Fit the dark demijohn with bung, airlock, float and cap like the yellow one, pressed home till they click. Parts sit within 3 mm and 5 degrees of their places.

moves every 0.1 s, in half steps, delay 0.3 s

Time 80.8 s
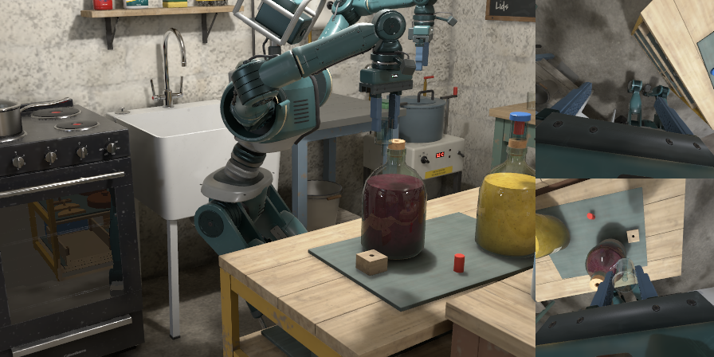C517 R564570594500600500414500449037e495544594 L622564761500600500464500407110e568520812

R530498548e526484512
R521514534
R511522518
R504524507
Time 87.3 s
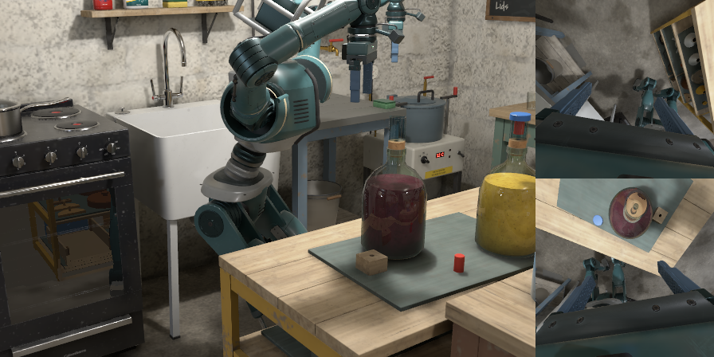C517 R555563628500600500463500407110e492537597 L609563808500600500484500401110e542529833

B500502483
B500503476
B500503468
B499503461
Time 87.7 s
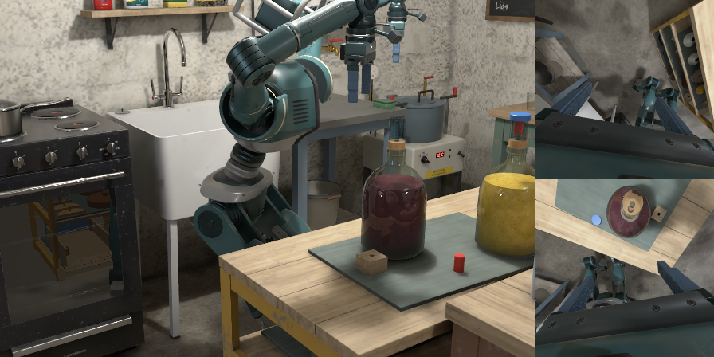C517 R553563627500600500462500408110e491537597 L611563806500600500482500402110e543529832

B499504455
B499505449
B500506443
B500506438
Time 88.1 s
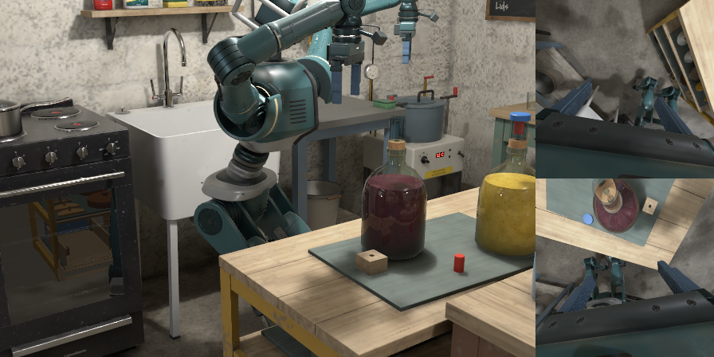C517 R542563623500600500451500413110e476537601 L620563794500600500471500404110e557529828

B500507432
B499507428
B499507424
B500507420
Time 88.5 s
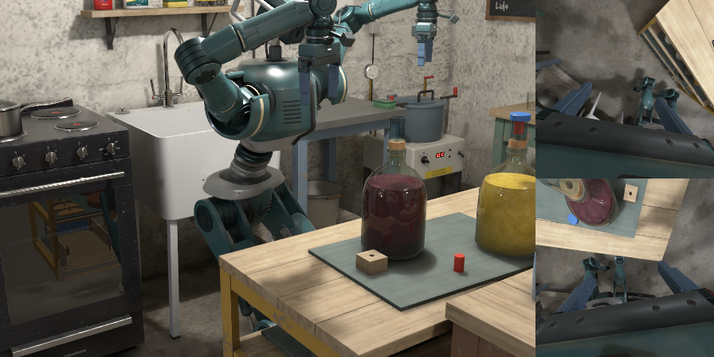C517 R527563619500600500438500421110e461537606 L630563776500600500457500410110e570529821

B500508417
B500508416
B499509413
B499509412
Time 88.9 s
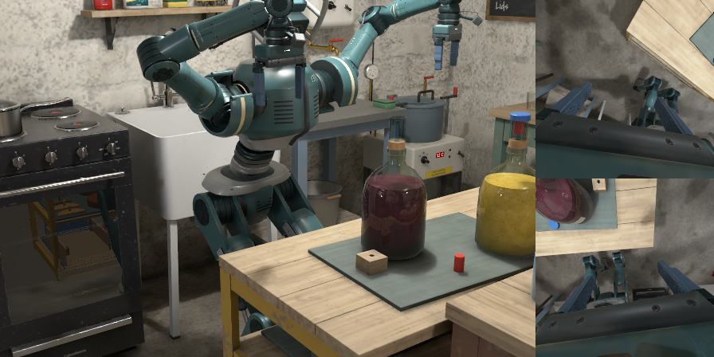C517 R501563618500600500421500439110e432537624 L641563745500600500435500424110e596529801

B500508411
B500508411
B500508414
B499508415
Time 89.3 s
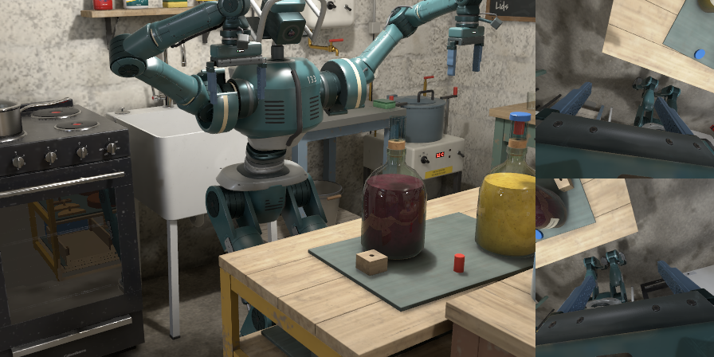C517 R479563623500600500409500458110e416537641 L643563716500600500420500440110e610529784

B500508417
B500508419
B500508423
B499507427
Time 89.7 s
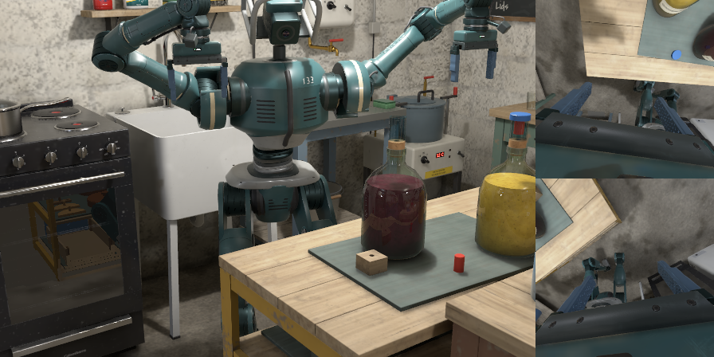C517 R454563636500600500401500485110e396537675 L637563679500600500406500465110e625529750

B499507431
B499506436
B500505442
B500505446
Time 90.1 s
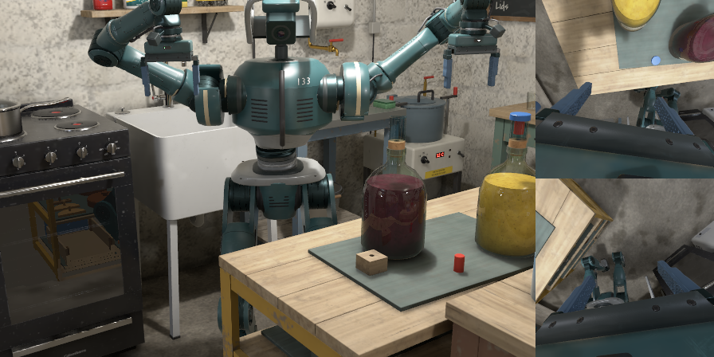C517 R439563649500600500400500505110e390537695 L627563655500600500401500483110e629529730

B500505454
B499504459
B500503466
B500502473
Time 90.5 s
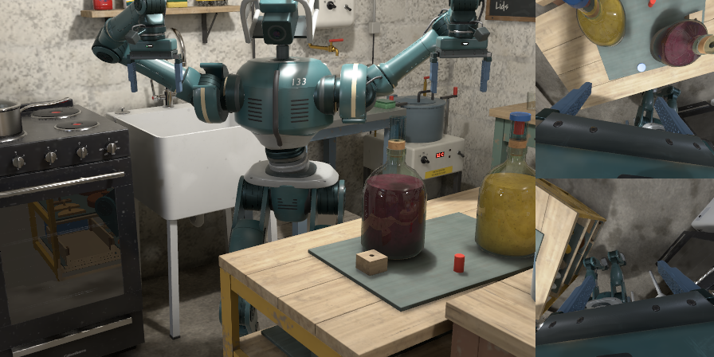C517 R427563663500600500403500523110e388537720 L613563636500600500400500501110e628529706

B500502481
B499501488
hold
hold
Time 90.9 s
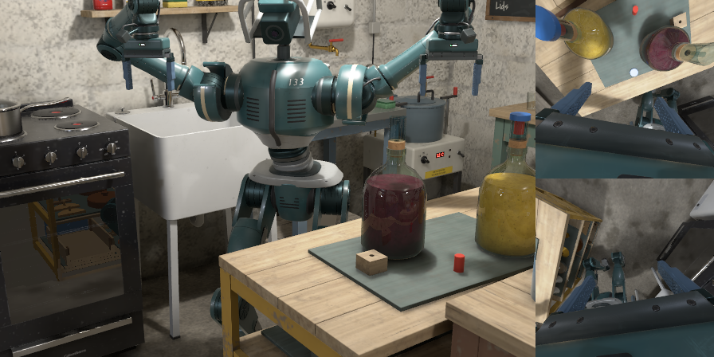C517 R423563670500600500405500531110e388537731 L606563627500600500400500510110e627529696

hold
hold
hold
L499508486
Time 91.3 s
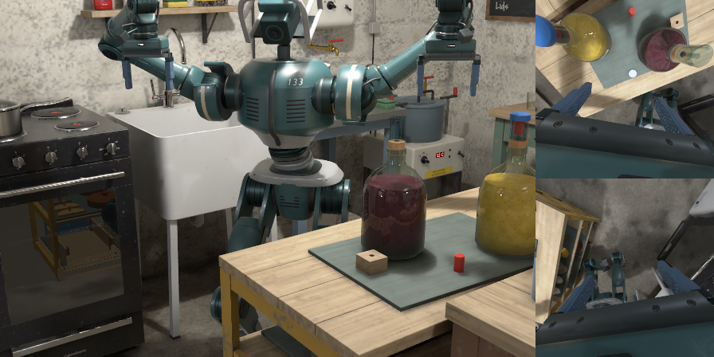C517 R422563671500600500405500531110e388537732 L605563627500600500401500511110e627529696

L498520467500500500497
L499538445
L498552431500500500490
L497564420
L496574417500500500487
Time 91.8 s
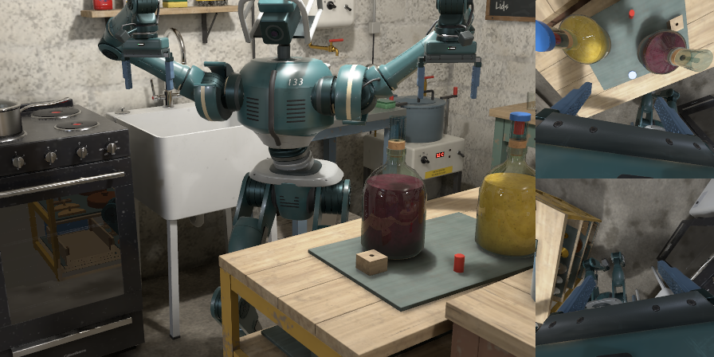C517 R422563671500600500405500531110e389537732 L605566622500600500401500511107e626530691

L497580418500498500500
L497584420498498500483
L496588425
L497590429498498500483
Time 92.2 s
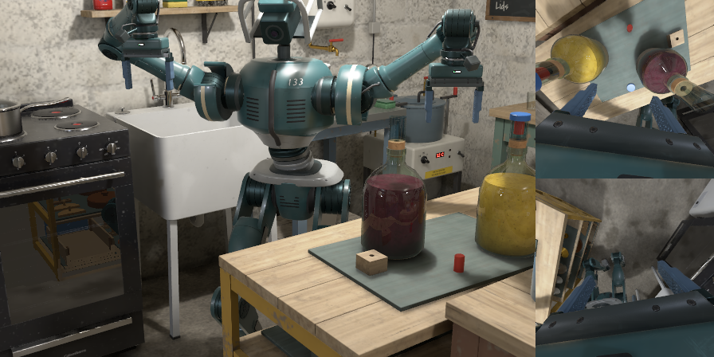C517 R422563671500600500405500531110e388537732 L605580606500600501401500510085e623532677

L498592433
L497594437498498500487e470526437
L496600441e468530438
L496602448498500500495
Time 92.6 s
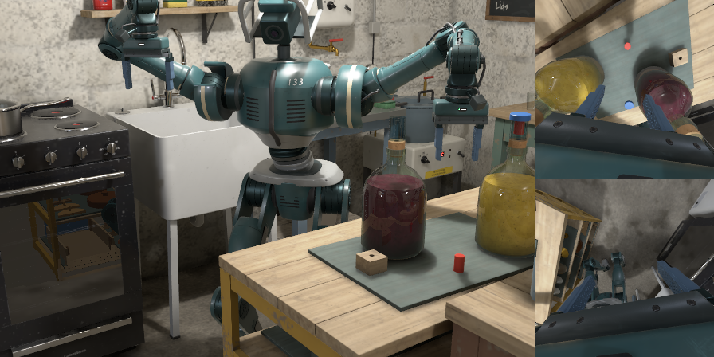C517 R423563671500600500405500531110e389537732 L605598591500600501400500509059e618537663

L498600457
L497600464
L496588476499500502500
L497574486
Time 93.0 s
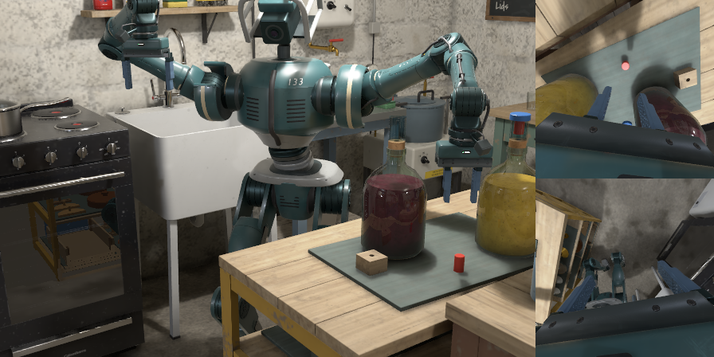C517 R422563671500600500405500531110e388537732 L604616581500600500400500508046e614542653

L501552494
L500532498
L500516500
hold
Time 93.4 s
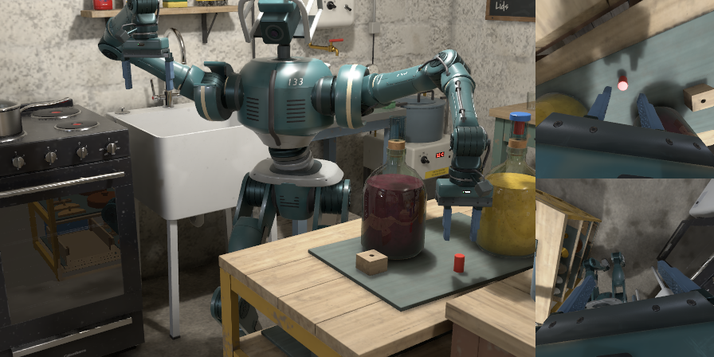C517 R423563671500600500405500531110e388537732 L604636576500600500400500508046e610552644

hold
hold
hold
L503512503
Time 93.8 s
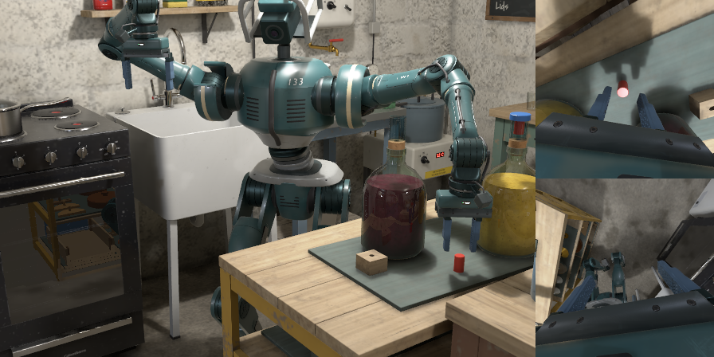C517 R422563671500600500405500531110e388537732 L604639575500600500400500509046e610553644

L505524505
L505526503
L502520501
L500510500
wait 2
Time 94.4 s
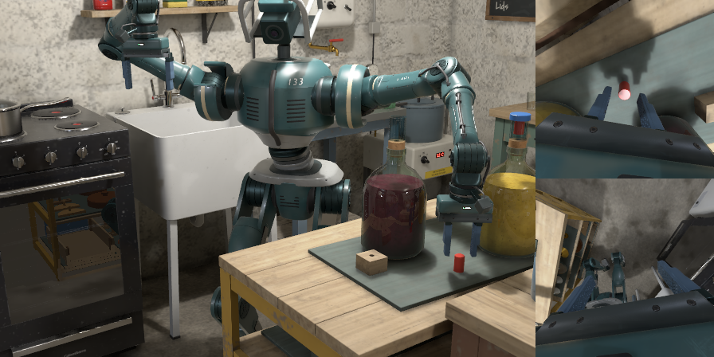C517 R423563671500600500405500531110e388537732 L605643576500600500400500509046e610555644

L500500500500500500472
hold
hold
hold
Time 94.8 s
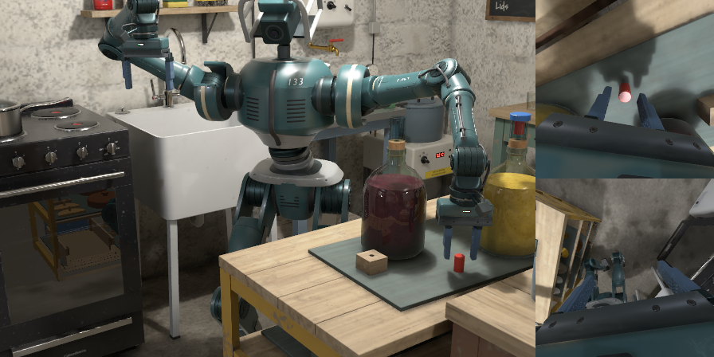C517 R422563671500600500405500531110e388537732 L605644576500600500400500509045e610556643

hold
hold
hold
hold
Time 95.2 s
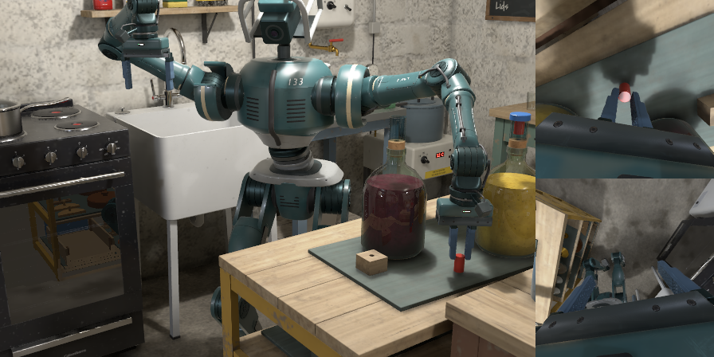C517 R422563671500600500405500531110e388537732 L605644576500600500400500509021e610556643

L500484500
L500462500
L500436500
L499416502502498500500e500460516
L497400505502492500500e497452521
L493390506500484498500
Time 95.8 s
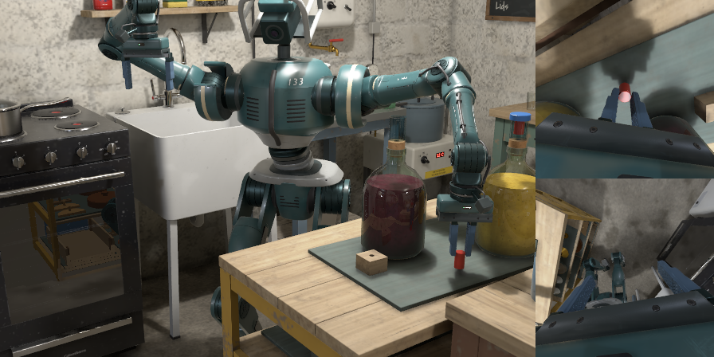C517 R423563671500600500405500531110e388537732 L605639576500600500400500509021e611552645

L492390510500478498500
L489390513502476500500
L483392516502474500500
L478392520500470500500
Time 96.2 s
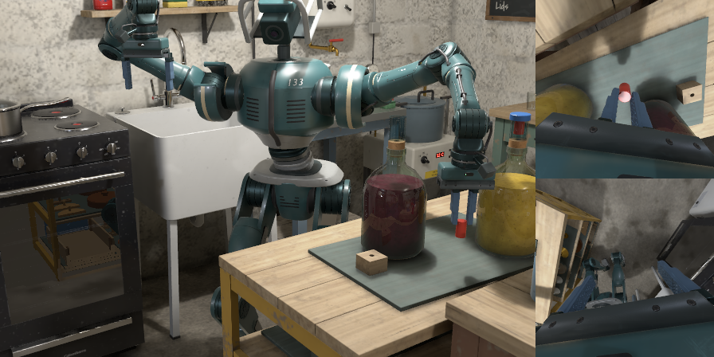C517 R422563671500600500405500531110e389538732 L604618577500600499400500501021e611542650

L476396527500470500500
L473398531502470500500
L467400535502470500500e493462529
L462402538500470500500e494466528
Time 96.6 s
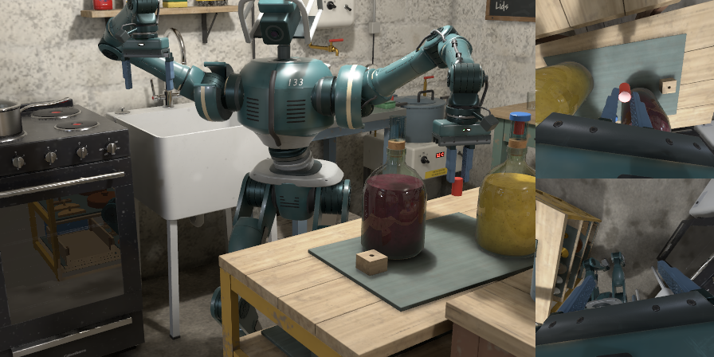C517 R422563671500600500405500531110e389538732 L600595581500600499402500480021e609533656

L457408545500474500500e499474529
L453414551502478500500e495472530
L447422554502484500500
L442432559500490500500e495474532
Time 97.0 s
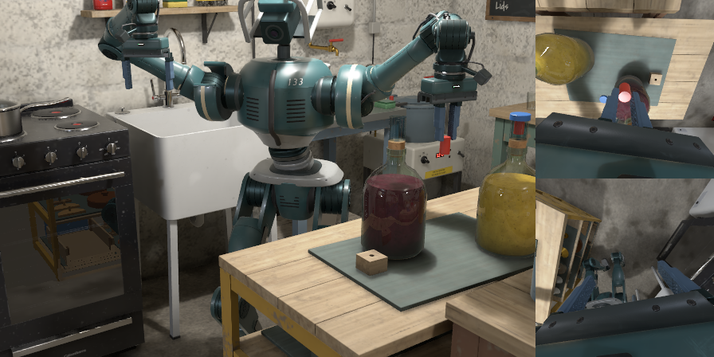C517 R423563671500600500405500531110e389538732 L593575588500600499408500460021e608526662

L442448559e505486528
L448464556e506490523
L457488545
L467508533
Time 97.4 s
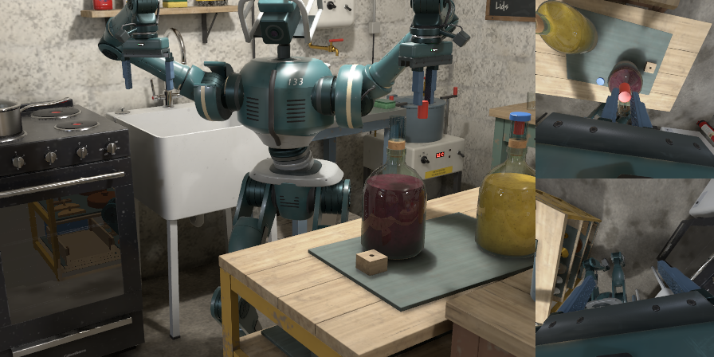C517 R422563671500600500405500531110e389538732 L582559600501600499413500451021e607521669

L481520517
L493524506
L500516500
hold
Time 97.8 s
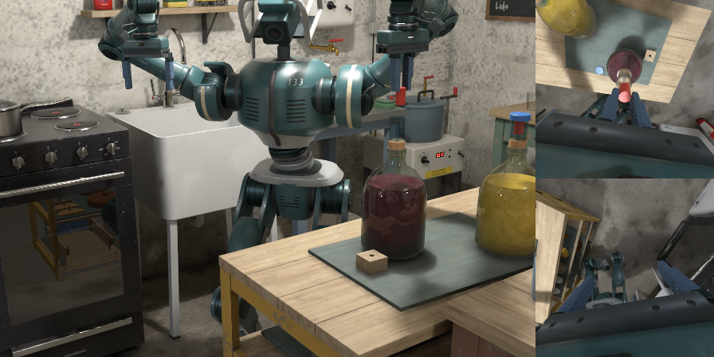C517 R422563671500600500405500531110e389537732 L573557608500600500413500451021e609520672

L500500500
hold
hold
L504510499
L506520499
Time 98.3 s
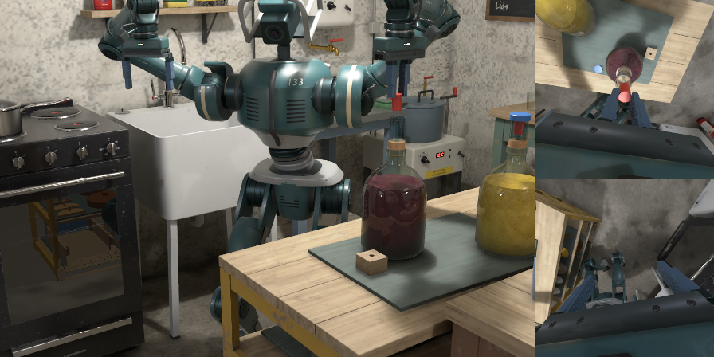C517 R422563671500600500405500531110e389537732 L573560608500600500413500451021e609520672

L506528499
L504532499
L500532500
L500532500
L500526500
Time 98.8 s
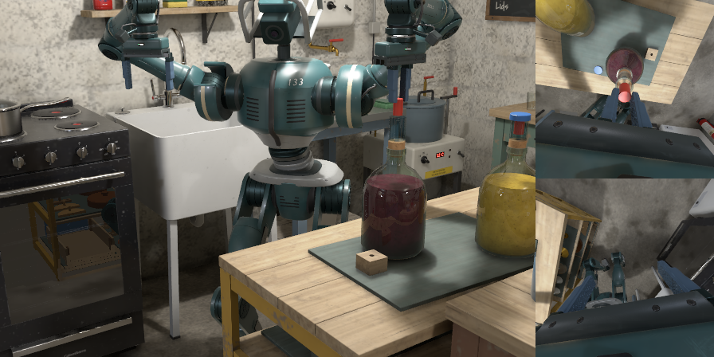C517 R423563671500600500405500531110e389537732 L574564608500600500413500451021e612522672

L500522500
L500512500
hold
hold
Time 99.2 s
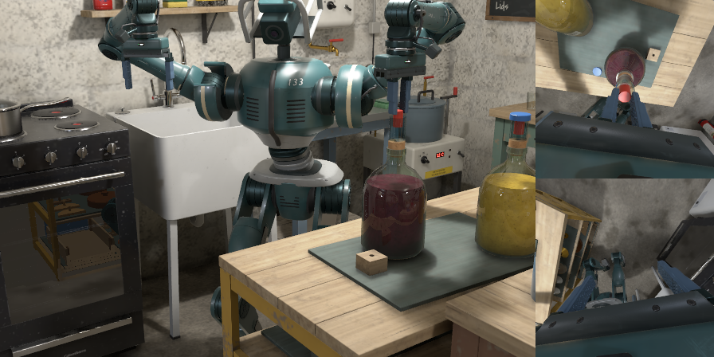C517 R423563671500600500405500531110e389537732 L574570608500600500413500451021e613524671

L500500500500500500515
hold
hold
hold
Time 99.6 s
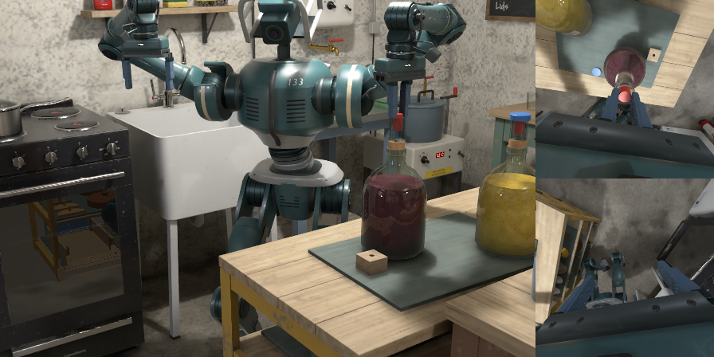C517 R422563671500600500405500531110e388537732 L574571608500600500413500451023e613524671

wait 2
L499488504
L497474511
L491472531
L488482552500500500503
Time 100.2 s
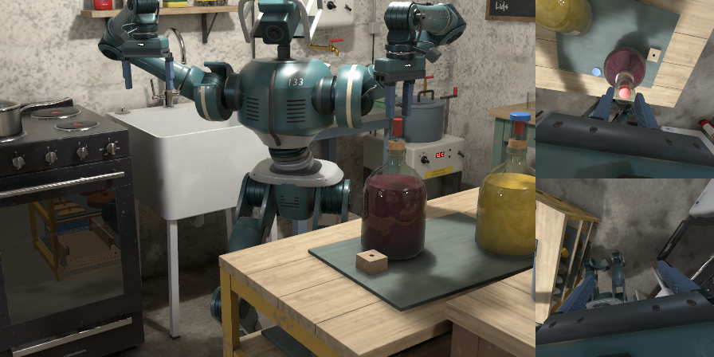C517 R422563671500600500405500531110e389537732 L574571608500600500413500451036e613524671

L495500573500502500500
L504520583500504500504
L518542584502508500500
L531558577502510500505
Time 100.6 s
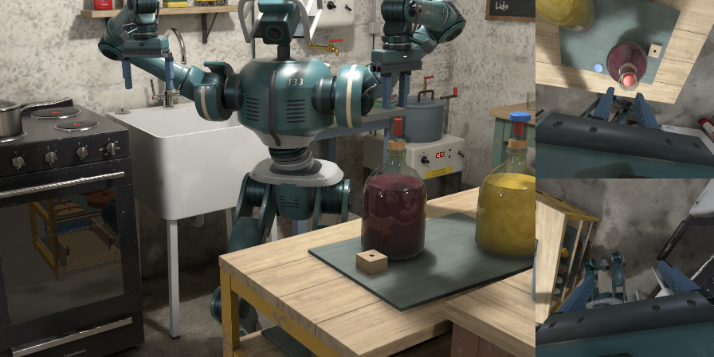C517 R422563671500600500405500531110e389537732 L572566616500600499413500451039e616524678

L540572564500512500500
L545580551500512500506e559588531
L546588536502514500500e541564542
L544592528502514500506e529546551
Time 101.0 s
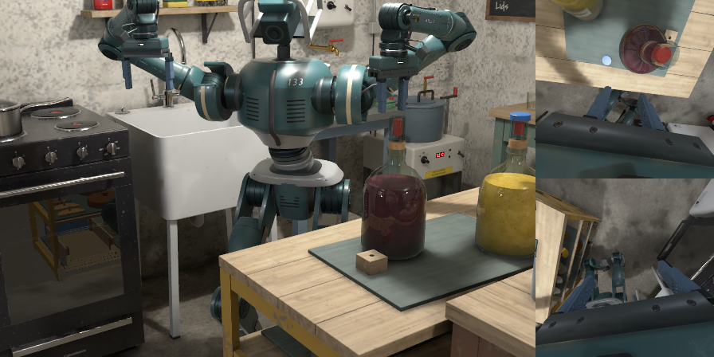C517 R422563671500600500405500531110e389537732 L576576633500600500410500456048e630538686

L540594519500514498500e518530549
L538596513500514498504e511516545
L533600508502512500500e504502534
L530602503502512500504
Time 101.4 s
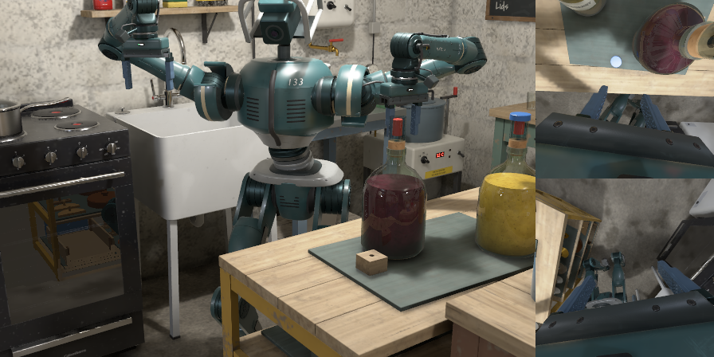C517 R422563671500600500405500531110e388538732 L584594640499600500406499466060e637549695

L524602498500510500500
L517602496500508500500
L513600495500506500500
L508594492
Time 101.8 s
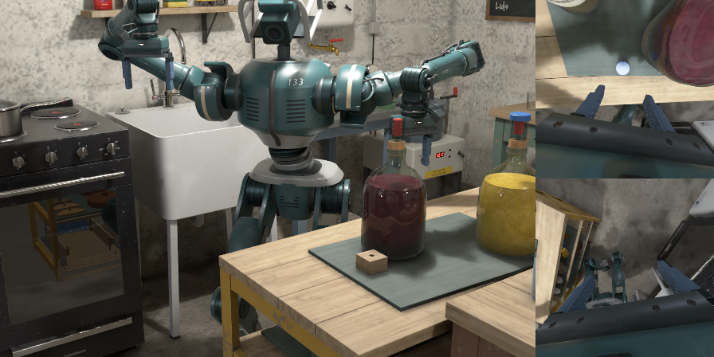C517 R423563671500600500405500531110e388538732 L590613642500600500404500474068e638549700

L504578493
L501564494
L499544496
L500528498
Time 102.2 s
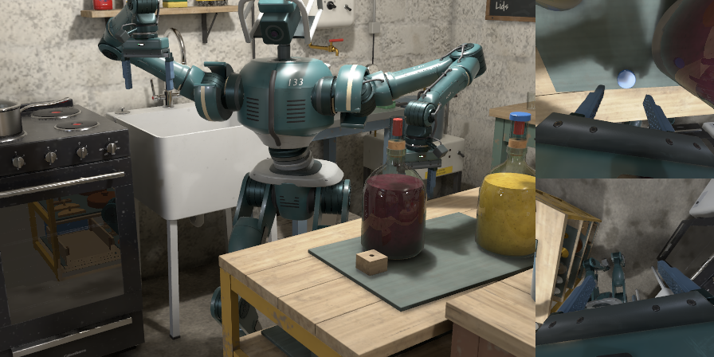C517 R422563671500600500405500531110e389537732 L593634641500600500402500478068e638552695

L500514500
hold
hold
hold
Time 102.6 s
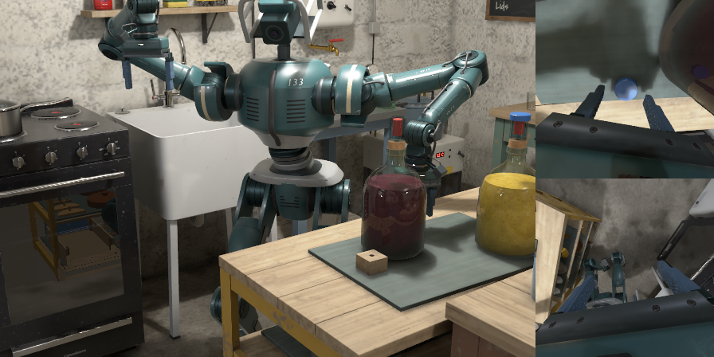C517 R423563671500600500405500531110e389537732 L593645640500600500402500478068e638556690

hold
L498508500
L496516501
L496524501
L496526501
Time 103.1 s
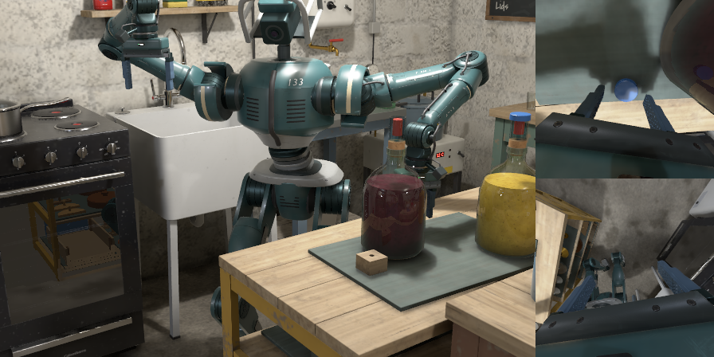C517 R422563671500600500405500531110e389537732 L593645640500600500402500478068e638556690

L498522500
L500514500
hold
L500502500
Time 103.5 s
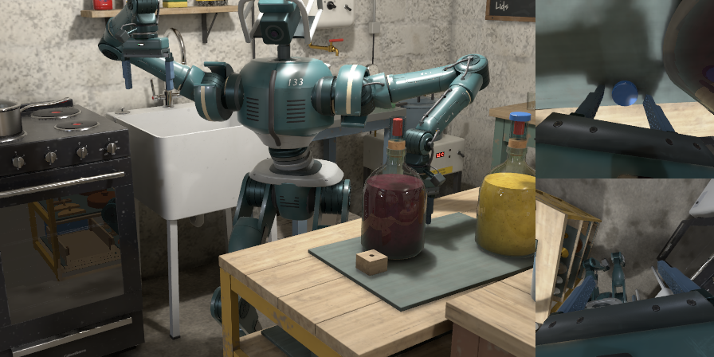C517 R423563671500600500405500531110e389537732 L593650641500600500402500478068e639558687

L500500500500500500467
hold
L500500500
hold
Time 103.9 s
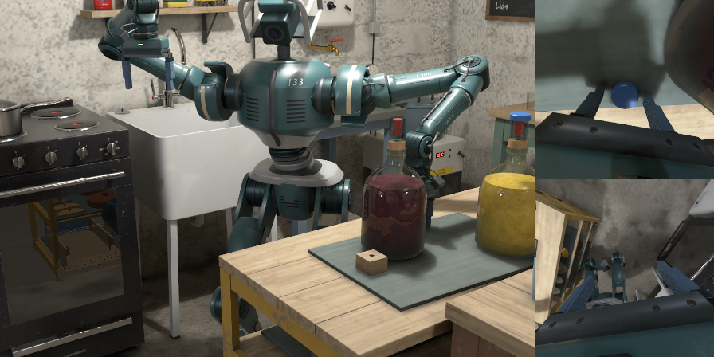C517 R422563671500600500405500531110e389537732 L593651641500600500402500478067e639559687

hold
hold
hold
hold
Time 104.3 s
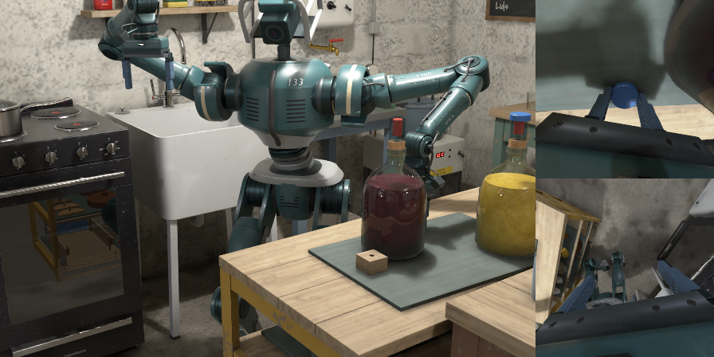C517 R422563671500600500405500531110e389537732 L593651641500600500402500478044e639559687

L500482500
L500462500
L501434504
L502414510
L505396513500496500500
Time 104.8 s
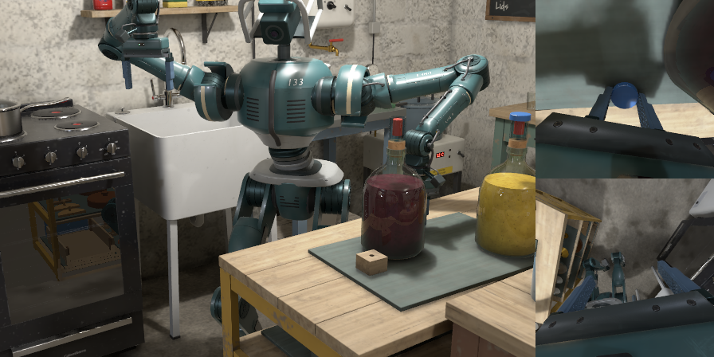C517 R423563671500600500405500531110e389537732 L593649640500600500402500478043e639558687

L506390515500494500500e494466561
L506388515500490500500e493476555
L505386513502488500500
L504386509502486500500
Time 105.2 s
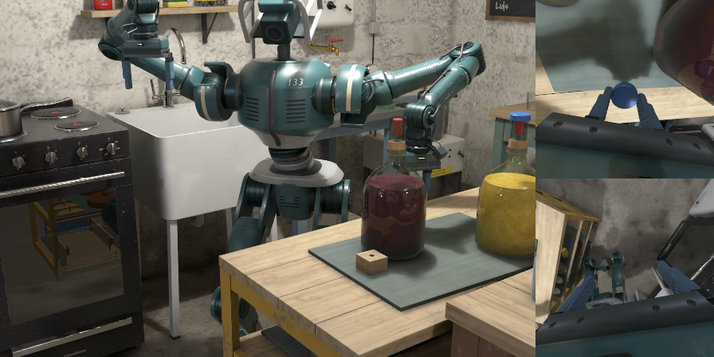C517 R422563671500600500405500531110e389537732 L594627643500600500403500476043e637548699

L501386504500486500500
L497386497500484500500
L493386487500484500500
L485390473502484501500
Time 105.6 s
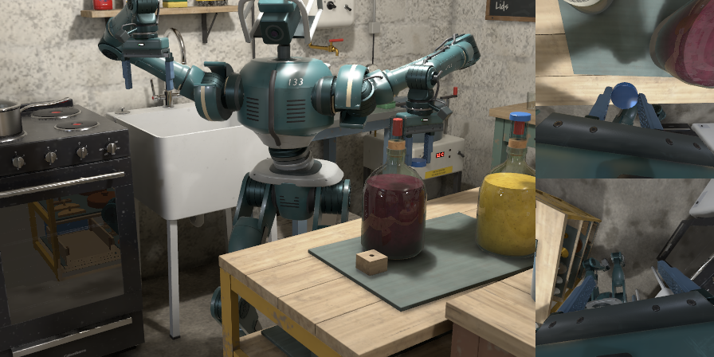C517 R422563671500600500405500531110e389537732 L594603645500600500406500467043e636544707

L478396460502486501500
L470408445500486500500
L461416433500488500500
L454432421500492500500
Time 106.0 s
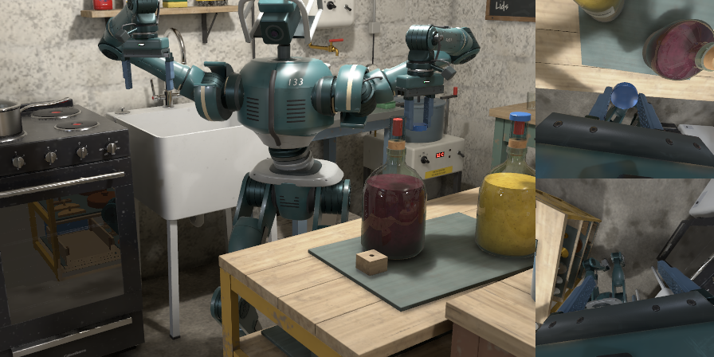C517 R423563671500600500405500531110e388537732 L592580640500600500410500457043e633539701

L448448412500494502500
L447468410
L448484414
L458502428e458490436
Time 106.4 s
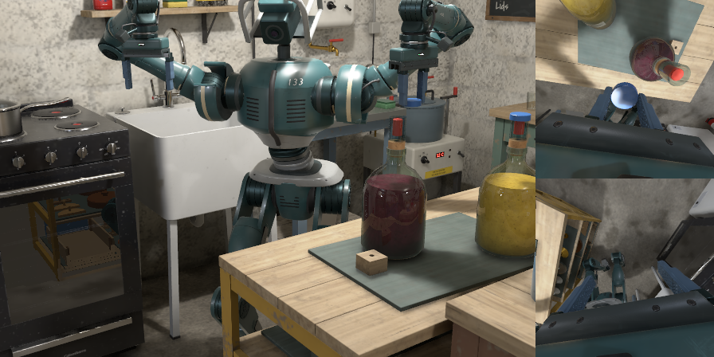C517 R422563671500600500405500531110e389537732 L583565624501600501413501451043e621524687

L471516447e478506450
L486526468
L495526487
L500516498
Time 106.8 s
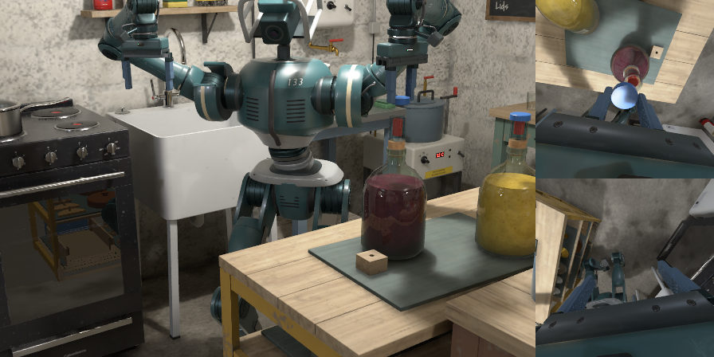C517 R422563671500600500405500531110e388537732 L574564610500600501413501451043e611520674

hold
hold
hold
hold
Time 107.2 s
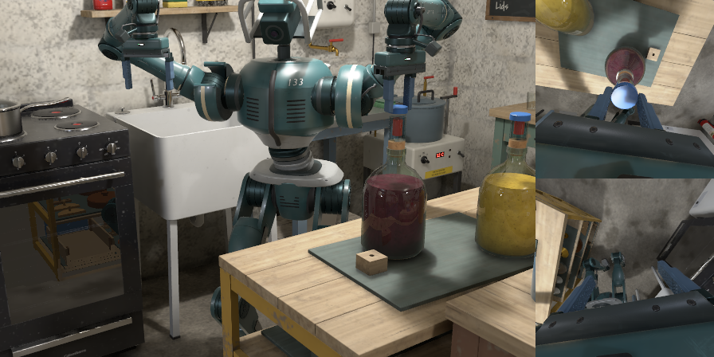C517 R423563671500600500405500531110e389537732 L574568608500600500413500450043e611521673

L501508498
L501516498
L501520498
L500518498
L500518500
L500520500
